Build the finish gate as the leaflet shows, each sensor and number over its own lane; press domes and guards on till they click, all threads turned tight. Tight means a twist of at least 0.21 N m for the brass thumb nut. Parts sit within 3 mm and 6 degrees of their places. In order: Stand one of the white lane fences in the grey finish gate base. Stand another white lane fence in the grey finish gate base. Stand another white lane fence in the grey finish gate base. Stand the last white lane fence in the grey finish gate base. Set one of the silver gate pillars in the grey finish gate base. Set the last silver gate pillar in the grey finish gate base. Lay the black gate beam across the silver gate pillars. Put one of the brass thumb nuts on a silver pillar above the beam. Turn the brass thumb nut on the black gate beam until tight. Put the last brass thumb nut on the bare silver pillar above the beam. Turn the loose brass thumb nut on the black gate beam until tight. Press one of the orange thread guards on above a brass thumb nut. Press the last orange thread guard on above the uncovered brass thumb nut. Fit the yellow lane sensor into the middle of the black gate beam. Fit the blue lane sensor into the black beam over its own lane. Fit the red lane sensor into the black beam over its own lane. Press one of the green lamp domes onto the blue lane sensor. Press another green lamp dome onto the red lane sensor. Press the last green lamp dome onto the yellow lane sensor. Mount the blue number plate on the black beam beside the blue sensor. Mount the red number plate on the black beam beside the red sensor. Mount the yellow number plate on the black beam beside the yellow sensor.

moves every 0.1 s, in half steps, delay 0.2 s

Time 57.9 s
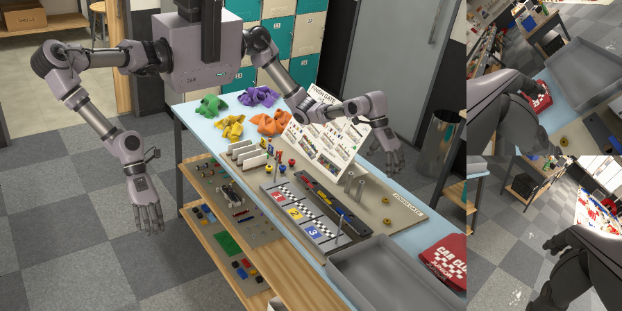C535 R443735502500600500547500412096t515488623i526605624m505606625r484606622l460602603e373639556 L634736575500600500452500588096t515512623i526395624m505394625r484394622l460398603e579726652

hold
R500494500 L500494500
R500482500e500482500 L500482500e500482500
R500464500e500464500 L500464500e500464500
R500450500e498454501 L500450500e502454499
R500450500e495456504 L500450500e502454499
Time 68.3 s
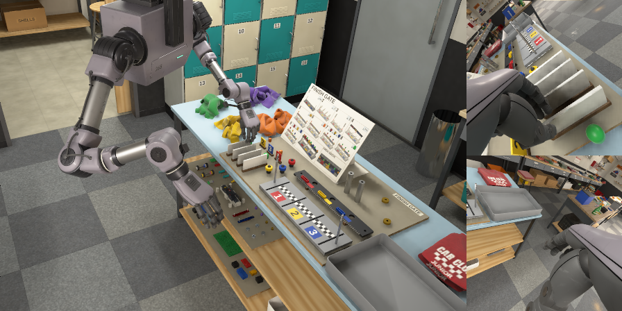C535 R481725499506599510585501448096t515488623i526605624m505606625r484606622l460602603e386709534 L525790695499600500452500588016t515469624i522438625m505438625r489460566l473463560e461695755

hold
hold
Lt500496500i500504500m500504500
Lt500495500i500505500m500505500
Lt500495500i499505500m500505500
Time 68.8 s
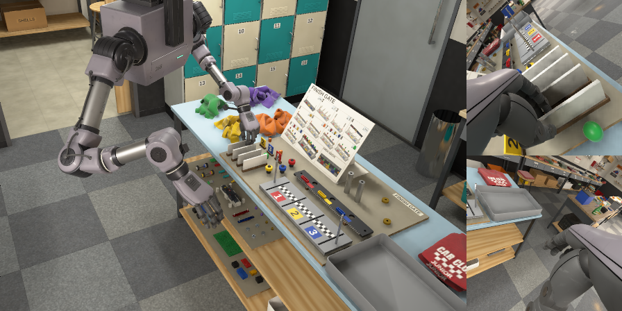C535 R481725499506599511585501448096t515488623i526605624m505606625r484606622l460602603e386709533 L525791695499600500452500588016t515469624i522438625m505438625r489460566l473463560e461696754

Lt500495500i499506500m500505500
Lt500496500i499506500m500505500
Li499506500m500506500
Lt500496499i500503499m500502499
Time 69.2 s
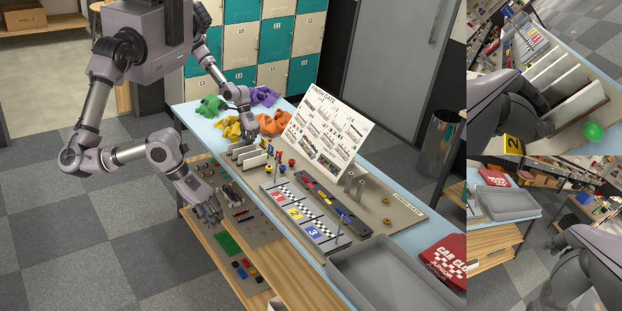C535 R481725499506599511585501448096t515488623i526605624m505606625r484606622l460602603e386709533 L525791695499600500452500588004t515463625i521444626m505444626r489460566l473463560e461696754

Lt501488496i500505497m500503497r500499498l500500498
Lt502482493i499507496m500506496r500500497l500500497
Lt502481492i499508495m500507496r500500497
L500490500t502482493i499511495m500508496r500500497l500500497
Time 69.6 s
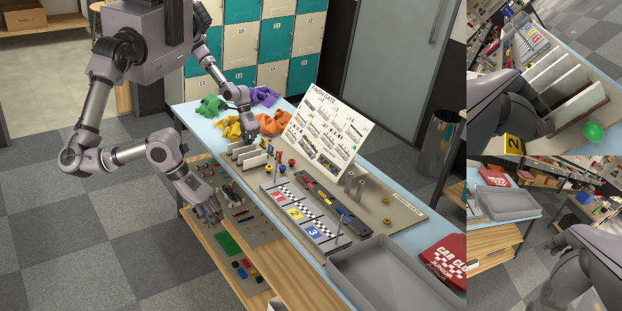C535 R481725499506599511585501448096t515488623i526605624m505606625r484606622l460602603e386709533 L525791695499600500452500588002t515462624i521446626m505446625r489460564l473463558e461696754

L501470502t502483494i499511496r500500497
L501458502r500500497l500500498
L500456500r500500497l500500498
L499468498
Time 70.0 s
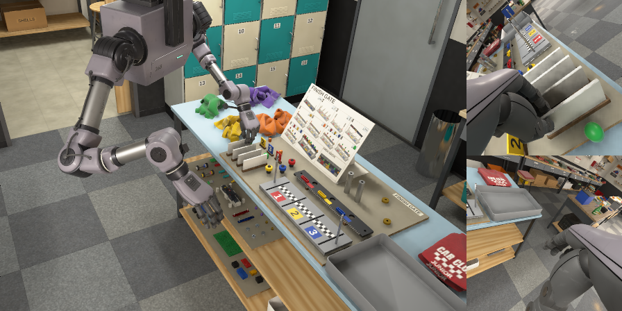C535 R481725499506599511585501448096t515488623i526605624m505606625r484606622l460602603e386709533 L525786695500600500452500588001t515461624i521445626m505446625r489460561l473463555e463690758

L499482498r500499497l500499498
L500496500
hold
Lr500499499l500499499
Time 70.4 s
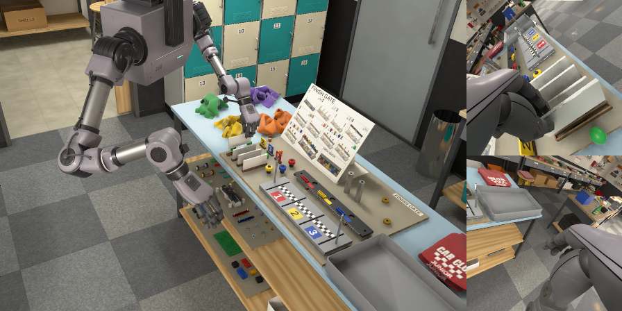C535 R481725499506599511585501448096t515488623i526605624m505606625r484606622l460602603e386709533 L525782695499600500452500588001t515461624i521445626m505446625r488459558l473462553e466685761

hold
L500496497500502500500
L507474484r500499499l500499499
L514452464503500503500
L525448437504500505500
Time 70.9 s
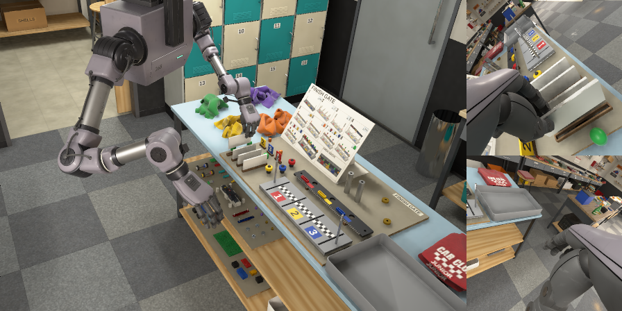C535 R481725499506599511585501448096t515488623i526605624m505606625r484606622l460602603e386709533 L525780693499600500453500588001t515461624i521445626m505446625r488458556l472461552e468684761

L534450410504502507500
L536440401504502507500
L534430408504502507500
L533426413504502505500
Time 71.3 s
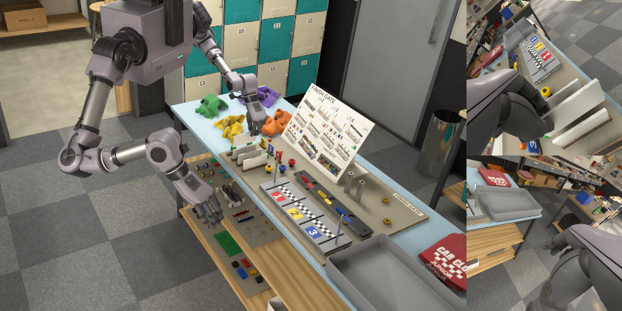C535 R481725499506599510585501448096t515488623i526605624m505606625r484606622l460602603e386709534 L532766674495600503454495588001t515461624i521445626m505446625r488457555l472460551e470696754

L538426409504502505500
L544432410504500507500
L549440410504500507500
L559450409504502505500
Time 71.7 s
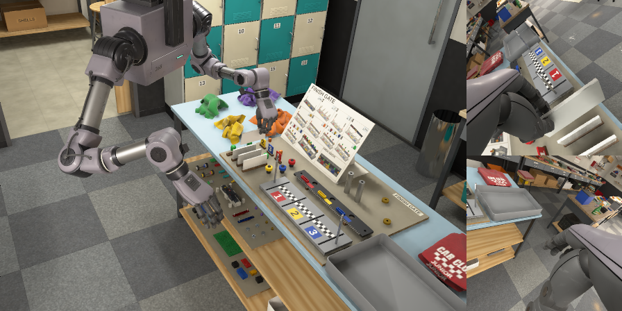C535 R481725499506599510585501448096t515488623i526605624m505606625r484606622l460602603e387709534 L541751655490599505454491589001t515461624i521445626m505446625r488457555l472460551e475719729

L565458407504502505500
L569470406504502505500
L569490412504502505500
L560530425
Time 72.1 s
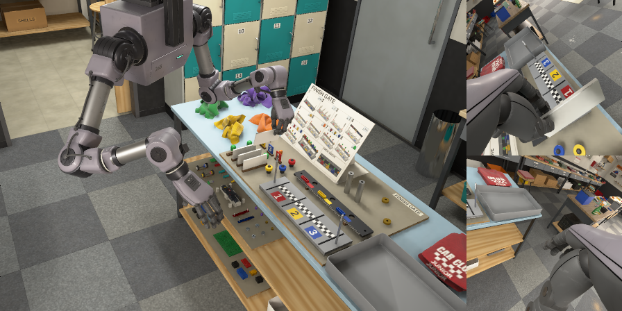C535 R481725499506599510585500448096t515488623i526605624m505606625r484606622l460602603e387709534 L555743636487599508456487589001t515461624i521445626m505446625r488457555l472460551e488730689

L550568441503500503500
L525598468
L511610488
L501614502
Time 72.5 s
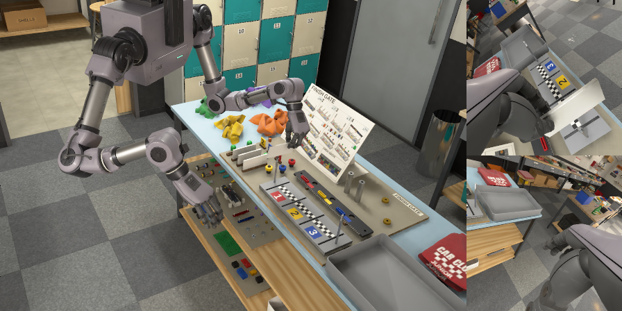C535 R481725499506599510585500448096t515488623i526605624m505606625r484606622l460602603e387709534 L564755625484598509457485589001t515461624i521445626m505446625r488457555l472460551e493728673

L498612504
L498602504
L497582505i499512495m500507497
L500548506
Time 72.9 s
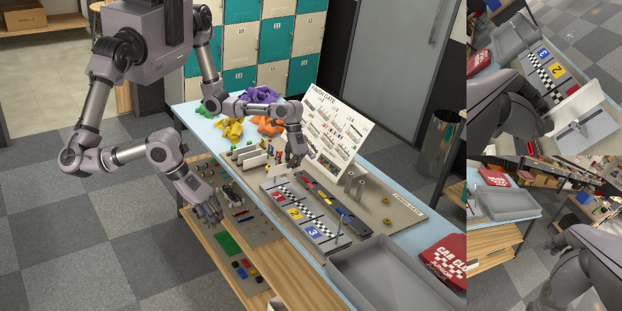C535 R481725499506599510585501448096t515488623i526605624m505606625r484606622l460602603e386709533 L564779625484598509457485589001t515461624i521445626m505446625r488457555l472460551e489729673

hold
hold
hold
L501508502500500497500
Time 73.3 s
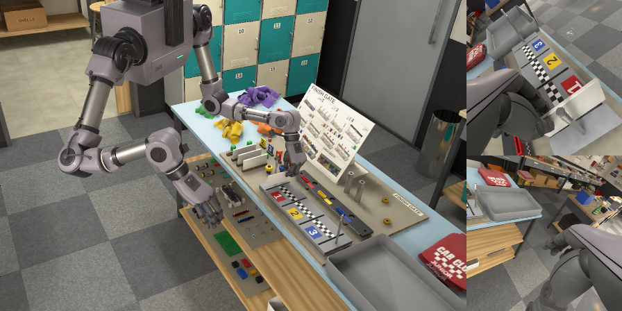C535 R481725499506599511585501448096t515488623i526605624m505606625r484606622l460602603e386709533 L564783625485598509457485589001t515461624i521446626m505446625r488457555l472460551e489729674

L503514503499500496500
L501514502
L501510502
L503506497
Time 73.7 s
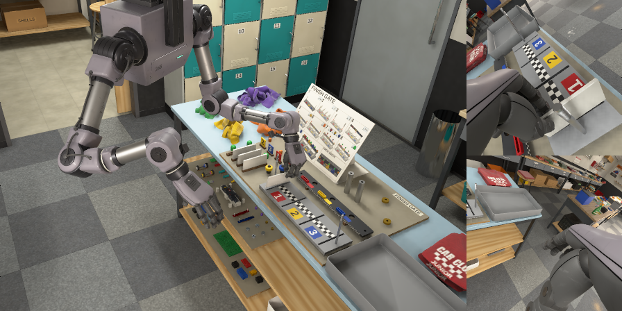C535 R481725499506599511585501448096t515488623i526605624m505606625r484606622l460602603e386709533 L564786626487599509457486589001t515461624i521446626m505446625r488457555l472460551e488730674

L503504495
L503502497496500498500
L500502503493500495500
L498502510489498491500
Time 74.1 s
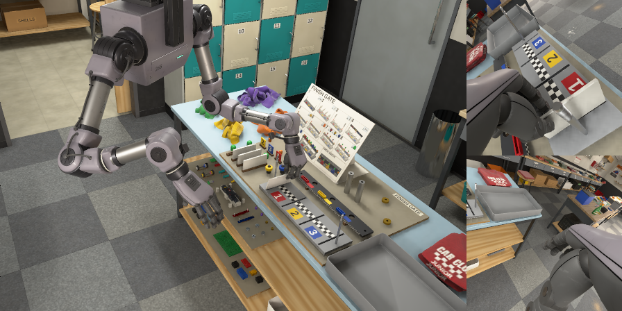C535 R481725499506599511585501448096t515488623i526605624m505606625r484606622l460602603e386709533 L565787625488599507456488589001t515461624i521446626m505446625r488457555l472460551e488730674

L494504511487498488500
L491506511490500485500
L491506508493500485500
L493504504497500490500
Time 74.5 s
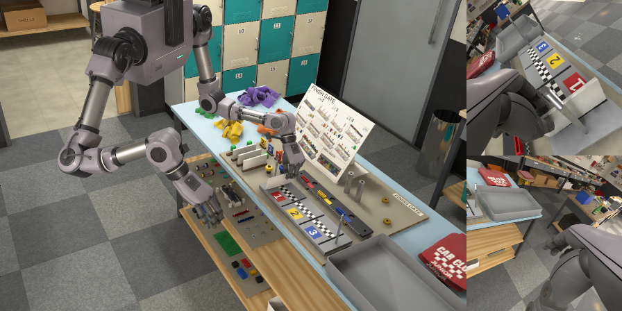C535 R481725499506599511585501448096t515488623i526605624m505606625r484606622l460602603e386709533 L564787627497600500455499589001t515461624i521446626m505446625r488457555l472460551e483731680

L497502503499500496500
hold
hold
L500508500
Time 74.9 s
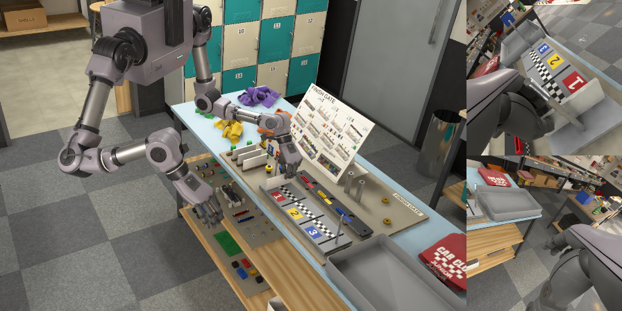C535 R481725499506599511585501448096t515488623i526605624m505606625r484606622l460602603e386709533 L563788627501600498455502589001t515461624i521446626m505446625r488457555l472460551e480732681

L500512500
L500508500
hold
hold
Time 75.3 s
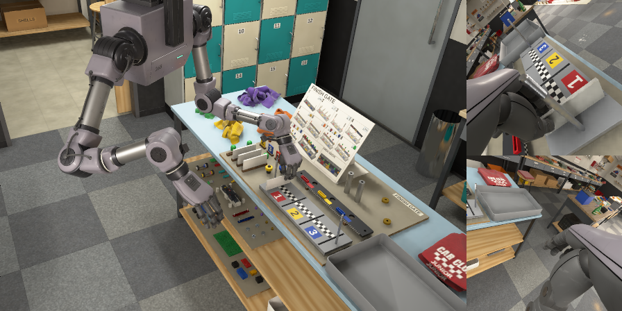C535 R481725499506599511585501448096t515488623i526605624m505606625r484606622l460602603e386709533 L563789627501600498455502589001t515461624i521446626m505446625r488457555l472460551e481732681

hold
Rr501492501l500499501
Rr503462496l504480506
Rr505438470l511449497
Rr504448450l512439470
Rr501474455l507461452
Rr500496474l502487464
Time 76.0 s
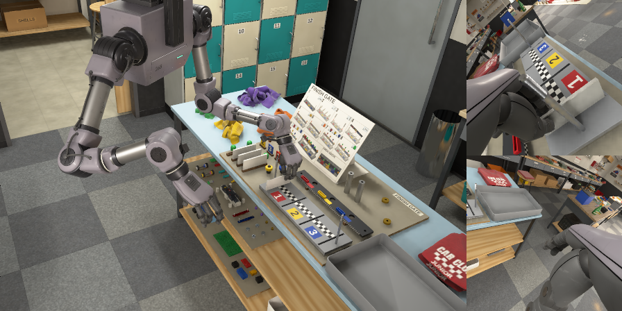C535 R481725499506599511585501448096t515488623i526605624m505606625r489544593l471550599e386709533 L563789627501600498455502589001t515461624i521446626m505446625r488457555l472460551e481732681

Rr500500491
Rr500501496l500500495
Rr500500498l500501497 Lt501491497i499506498m500504499
Lt499500500i500501500m500501500
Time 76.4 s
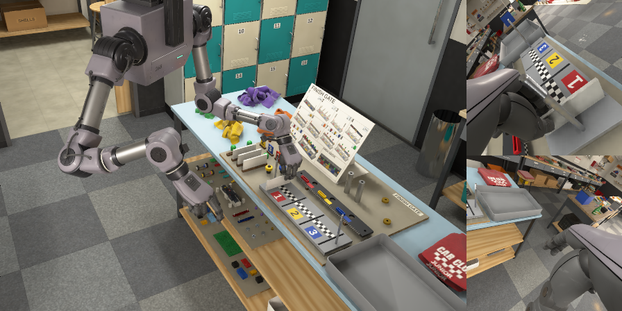C535 R481725499506599511585501448096t515488623i526605624m505606625r489540568l473537563e386709533 L563789627501600498455502589001t515461624i521446626m505446625r488457555l472460551e481732681

Lt500501500i500499500m500499500
hold
Lt500500499i500499500m500499500
L500502500t500501500i500499500m500498500
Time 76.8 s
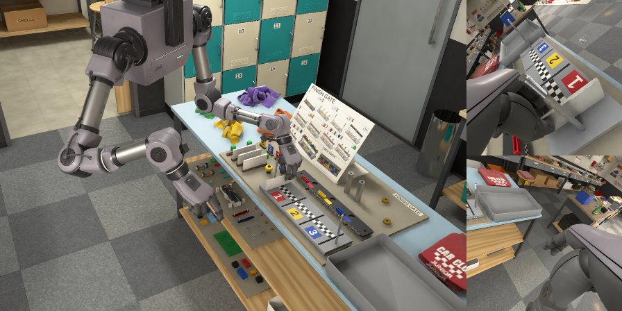C535 R481725499506599511585501448096t515488623i526605624m505606625r489540566l473538560e386709533 L563789627501600498455502589004t515464625i521444626m505444625r488457555l472460551e481732681

L500502500t500505500i501495500m500494500r500500501
Lt500507500i501492499m500493500r500502505l500501504
Lt500504500i501494500m500495500r500503506l501502505
Li500497500r500502507l501502506
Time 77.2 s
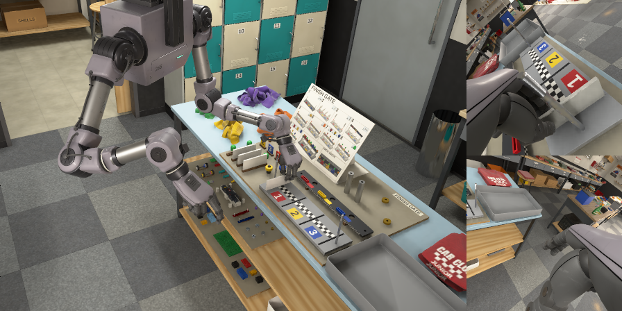C535 R481725499506599511585501448096t515488623i526605624m505606625r489540566l473538560e386709533 L563790627500600498455502589016t515469624i522438625m505438625r488459558l473461553e481732681

Lr500501505l500501504
Li500501500r500500504l500500503
L500482500
L501452502500498500500l500500501
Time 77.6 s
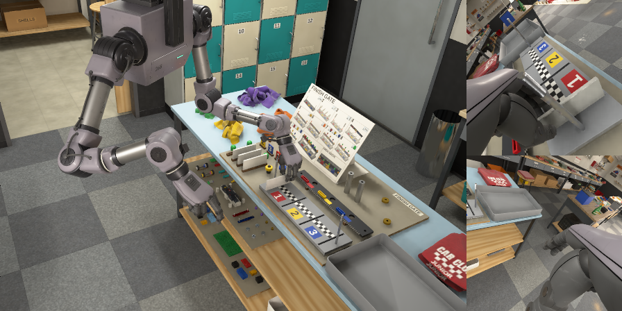C535 R481725499506599511585501448096t515488623i526605624m505606625r489540566l473538560e386709533 L563789627500600498455502589017t515469624i522437626m505437625r489460565l473462559e481732681

L508422512500492500500r500500501
L515402527500480500500
L520394538501472502500
L522394541501470502500
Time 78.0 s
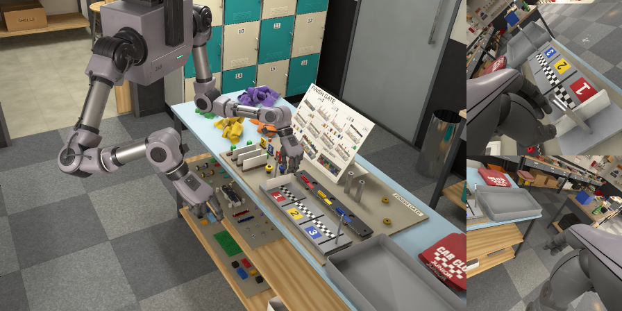C535 R481725499506599511585501448096t515488623i526605624m505606625r489540566l473538560e386709533 L565774630501600498449502586017t515469624i522438626m505437625r489460566l473462559e480732684

L527390543501468502500
L527388543501468502500
L522390541501470502500
L522392541501470502500
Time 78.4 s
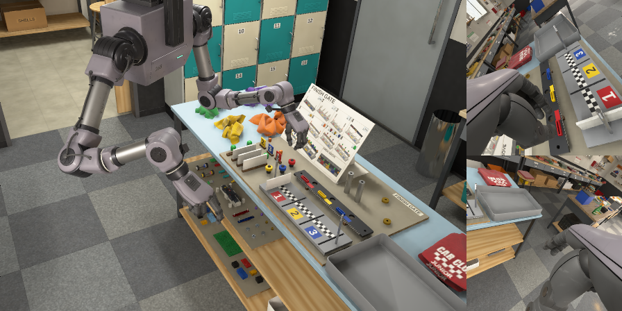C535 R481725499506599511585501448096t515488623i526605624m505606625r489540566l473538560e386709533 L570751639501600499430501572017t515469624i522438626m505437625r489460566l473462559e486731690

L523398539501470502500
L520414533501474502500
L514444522501484502500
L506474510
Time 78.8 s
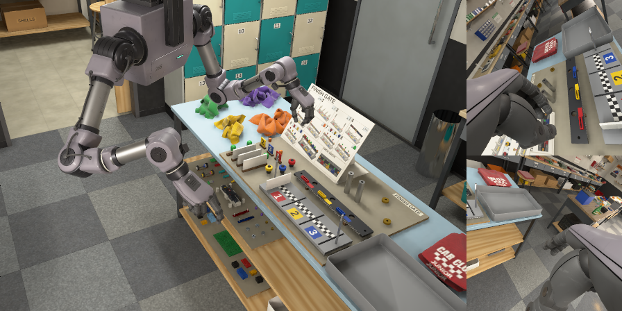C535 R481725499506599511585501448096t515488623i526605624m505606625r489540566l473538560e386709533 L574728648500600500416500554017t515469624i522438626m505437625r489460566l473462559e497727695

L501494502
L499500498500500500500
hold
B501502502
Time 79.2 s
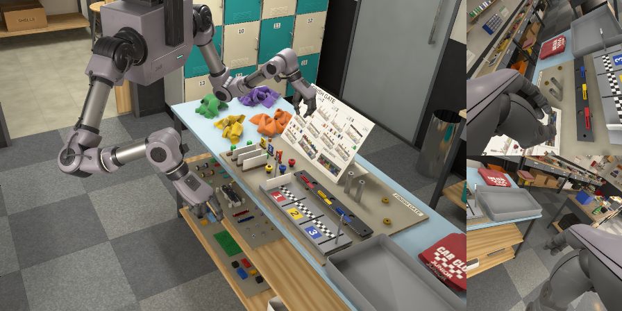C535 R481725499506599511585501448096t515488623i526605624m505606625r489540566l473538560e386709533 L575726648500600500415500553017t515469624i522438626m505437625r489460566l473462559e499726696

B503508510
B505517522
B507526534
L503500503 B509534544
B511541553
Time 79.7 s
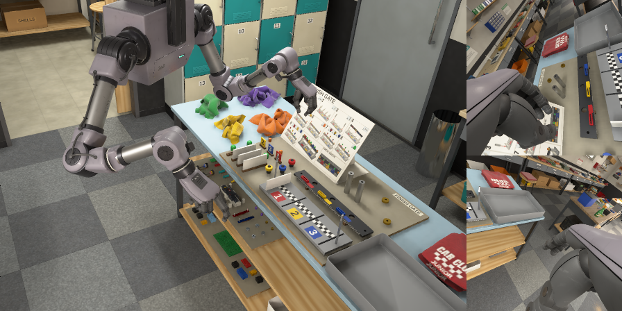C535 R494725506505599511588501453096t515488623i526605624m505606625r489540566l473538560e398709536 L579726661500600500412500548017t515469624i522438626m505437625r489460566l473462559e501726704

B513548562
B514553570
B514557574
B514560578
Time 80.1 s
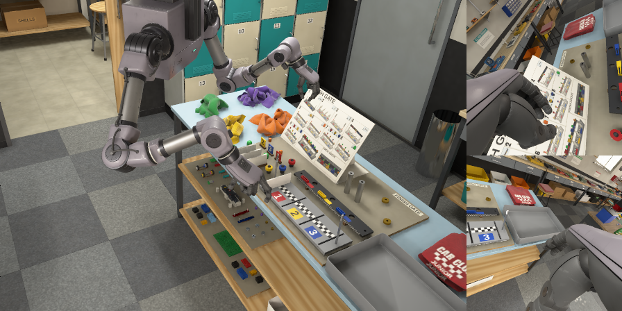C535 R526725530503599512594501467096t515488623i526605624m505606625r489540566l473538560e432709546 L587726696500600500406500534017t515469624i522438626m505437625r489460566l473462559e503726730

B515561579
B515560579
B514559576
B514557574
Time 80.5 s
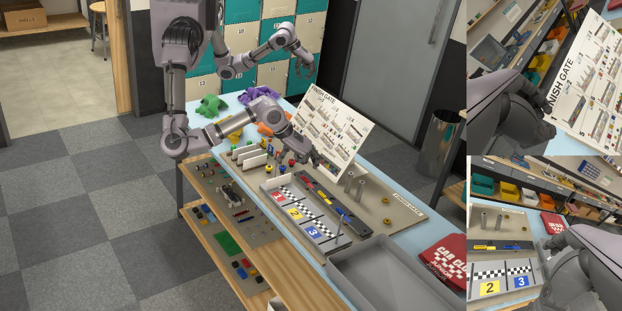C535 R568725575500599512599501489096t515488623i526605624m505606625r489540566l473538560e472709569 L588726750500600500401500511017t515469624i522438626m505437625r489460566l473462559e498726765

B513551567
B512546561
B511540552
B509532541
